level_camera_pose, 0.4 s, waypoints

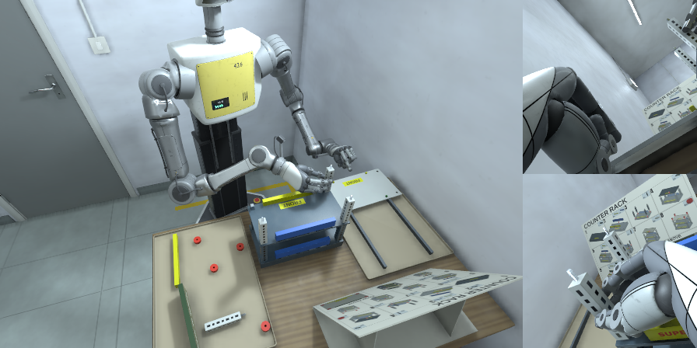R 199 668 638, 92 34 18, 21 -4 -98, 14, tips 17 41 136, 27 72 137, 8 71 139, -11 43 72. L 366 826 849, 31 26 -91, -8 97 24, 0, tips 22 -47 87, 19 -52 135, 7 -47 81, -11 -43 72. Base. Camera 871, -2 71 71, 100 2 0
R550667409592534518521496402014t500500500i500500500m500500500r500500500 L591707462531526409492597524000t500500500i500500500m500500500r500500500 B500500500

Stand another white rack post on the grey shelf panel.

R550668409592534518521496402001t506525490i499493498m499485494r499500499 Li500499500
